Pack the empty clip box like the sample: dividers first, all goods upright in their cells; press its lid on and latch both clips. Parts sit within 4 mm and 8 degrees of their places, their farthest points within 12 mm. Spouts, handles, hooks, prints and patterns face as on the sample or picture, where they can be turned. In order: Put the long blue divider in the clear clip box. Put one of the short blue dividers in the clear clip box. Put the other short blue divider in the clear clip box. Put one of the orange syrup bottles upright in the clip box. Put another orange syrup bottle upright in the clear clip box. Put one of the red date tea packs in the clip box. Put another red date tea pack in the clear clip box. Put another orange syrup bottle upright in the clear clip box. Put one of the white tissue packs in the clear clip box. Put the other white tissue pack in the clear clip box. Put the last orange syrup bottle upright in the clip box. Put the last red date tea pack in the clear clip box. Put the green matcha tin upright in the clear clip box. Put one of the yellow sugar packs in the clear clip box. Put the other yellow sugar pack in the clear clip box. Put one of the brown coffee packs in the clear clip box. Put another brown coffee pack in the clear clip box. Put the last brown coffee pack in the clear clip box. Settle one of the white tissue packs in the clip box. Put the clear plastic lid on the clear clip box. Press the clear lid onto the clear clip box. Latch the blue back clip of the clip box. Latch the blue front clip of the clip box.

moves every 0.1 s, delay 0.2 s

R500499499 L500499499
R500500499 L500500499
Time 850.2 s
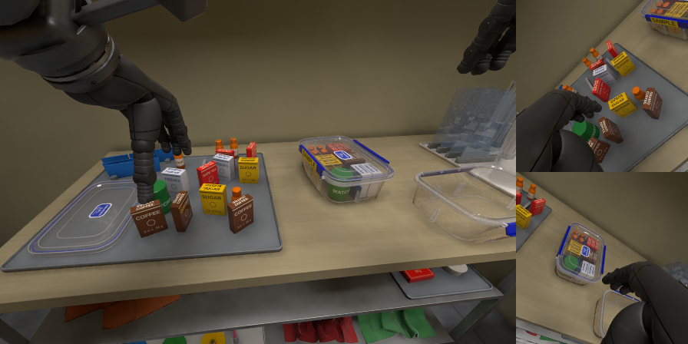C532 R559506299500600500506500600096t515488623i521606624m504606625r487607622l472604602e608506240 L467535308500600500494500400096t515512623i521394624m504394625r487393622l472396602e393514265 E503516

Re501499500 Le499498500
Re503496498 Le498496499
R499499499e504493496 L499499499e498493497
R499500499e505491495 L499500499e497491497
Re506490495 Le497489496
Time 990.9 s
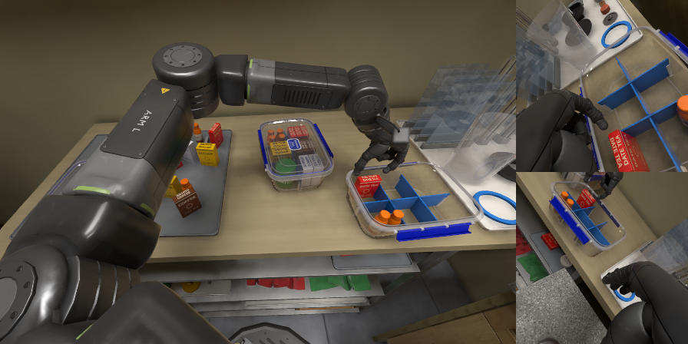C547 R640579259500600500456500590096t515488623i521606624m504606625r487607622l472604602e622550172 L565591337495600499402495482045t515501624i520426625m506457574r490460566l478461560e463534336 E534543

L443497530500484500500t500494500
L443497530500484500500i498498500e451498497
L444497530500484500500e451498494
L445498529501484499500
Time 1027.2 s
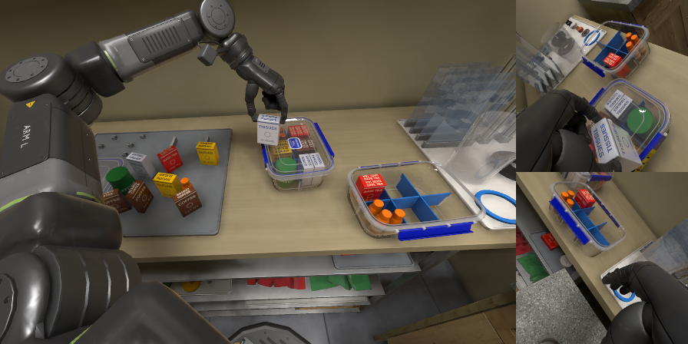C547 R640578259500600500456500590096t515488623i521606624m504606625r487607622l472604602e623550172 L507572360500600500402500519031t516481625i515413626m506457575r490460567l479461560e418535330 E534543

L570499482500492500500
L569500482501492500500e554485509
L570500482501493499500e556484505
L569500482501493499500
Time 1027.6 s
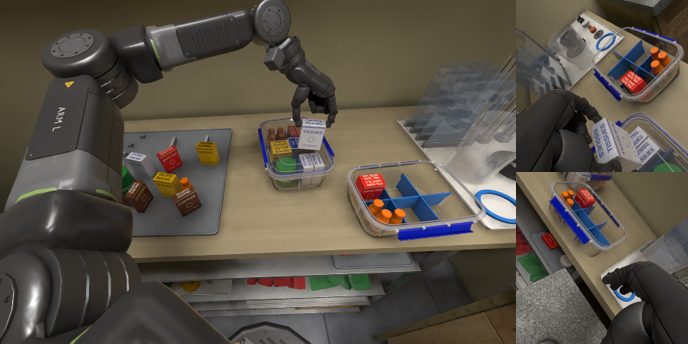C547 R640578259500600500456500590096t515488623i521606624m504606625r487607622l472604602e623550172 L534572353499600499400499509031t516481625i515413626m506457575r490460567l479461560e437529335 E534543

L569500482500492499500
L569500482500492499500e563489493
L569501482500492499500
L569500483501492499500
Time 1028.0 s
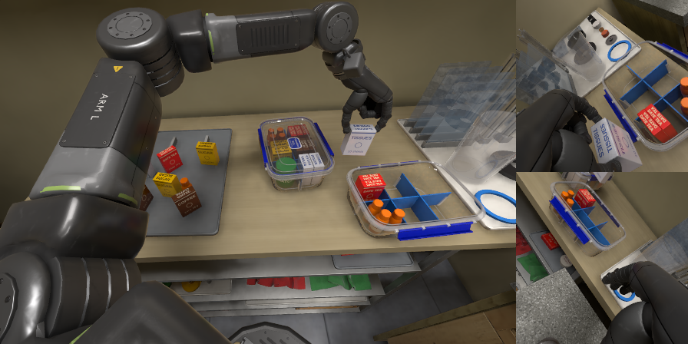C547 R640578259500600500456500590096t515488623i521606624m504606625r487607622l472604602e622550172 L560573346500600499400500500031t516481625i515413626m506457575r490460567l479461560e459525334 E534543

L567501483501492500500
L565502484501493500500e566504474
L555507486501494500500e557508474
L543513489501495499500e547511478
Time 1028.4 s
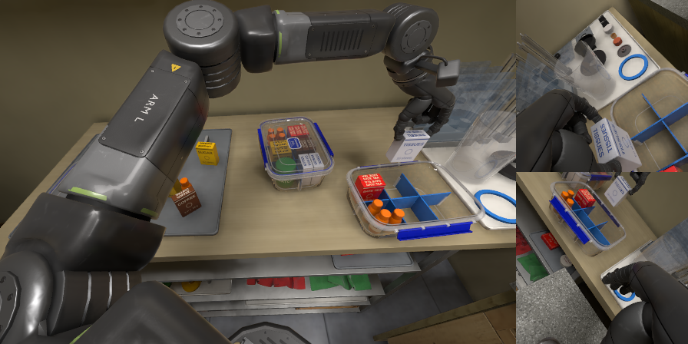C547 R639578259500600500456500590096t515488623i521606624m504606625r487607622l472604602e622550172 L586574339499600499400499490031t516481625i515413626m506457575r490460567l479461560e484524327 E534543

L524516494
L509515498
L499511501
hold
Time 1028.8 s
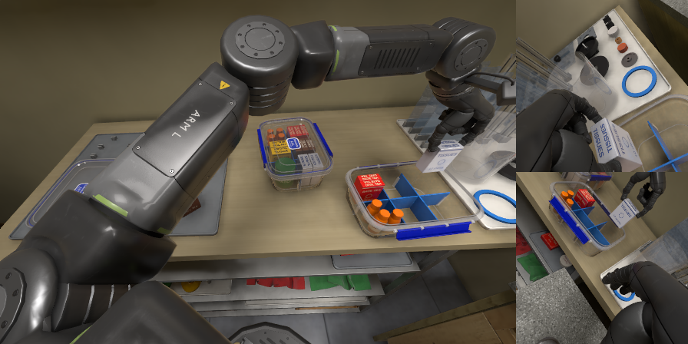C547 R639579259500600500456500590096t515488623i521606624m504606625r487607622l472604602e622550172 L598580336500600500401500486031t516481625i515413626m506457575r490460567l479461560e496529322 E534543

hold
hold
hold
hold
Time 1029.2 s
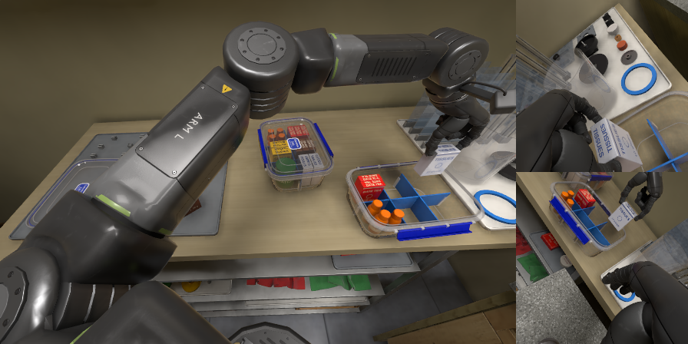C547 R639578259500600500456500590096t515488623i521606624m504606625r487607622l472604602e622550172 L598581336500600500401500486031t516481625i515413626m506457575r490460567l479461560e496529322 E534543

L497498500
L496498500
hold
hold
